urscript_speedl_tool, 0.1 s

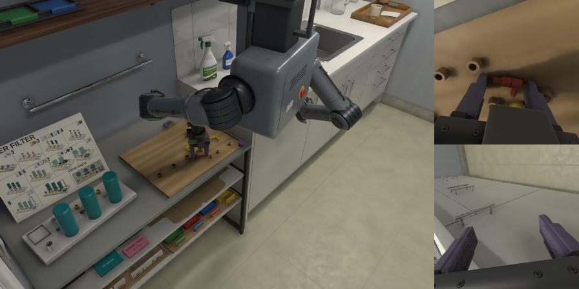R 485 1052 1494, 42 70 58, -37 71 -60, 94. L -88 1099 1211, 0 100 0, -95 0 -31, 58. Base. Camera 1118, 0 65 76, 100 0 0

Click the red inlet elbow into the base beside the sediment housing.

speedl(in_tool([0.000, 0.000, 0.000, 0.00, 0.00, 0.00]), a=5) # right
rq_move(0) # right
speedl(in_tool([0.000, 0.000, 0.000, 0.00, 0.00, 0.00]), a=5) # left
rq_move(110) # left
set_base([0.000, 0.000, 0.00])
